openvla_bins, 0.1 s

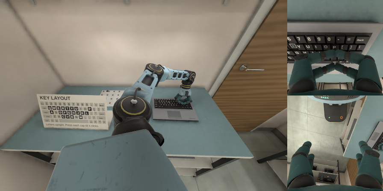R 229 130 64, 0 74 67, -22 -66 72, 112, tips 19 -66 131, 19 66 131, -19 66 131, -19 -66 131. L 295 65 735, -1 89 45, 100 2 -4, 0, tips 19 6 109, 19 -6 109, -19 -6 110, -19 6 110. Base. Head 77 42. Camera 1375, 0 -74 -68

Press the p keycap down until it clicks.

128 128 128 128 128 128 255 128 128 128 128 128 128 128 128 128 128 128 128 128 129 129 128 128 128 0 128 128 128 128 128 128 128 128 128 128 128 128 128 128 128 128 128
